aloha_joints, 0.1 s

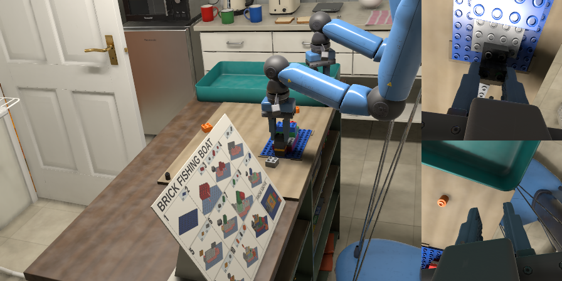R joints 22 -20 133 0 -113 52, 279 -297 972, 0 0 -100, -96 -27 0, 30. L joints -26 6 102 0 -108 -78, 429 44 943, 0 -1 -100, -97 25 0, 31. Torso joints 793. Base. Camera 405 1399 1657, 16 -87 -46, -99 -12 -11
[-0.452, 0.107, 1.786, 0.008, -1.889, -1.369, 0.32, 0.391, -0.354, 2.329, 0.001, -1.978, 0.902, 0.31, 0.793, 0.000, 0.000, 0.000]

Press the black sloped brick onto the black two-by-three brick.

[-0.452, 0.107, 1.782, 0.008, -1.885, -1.369, 0.48, 0.391, -0.352, 2.327, 0.001, -1.978, 0.902, 0.31, 0.793, 0.000, 0.000, 0.000]
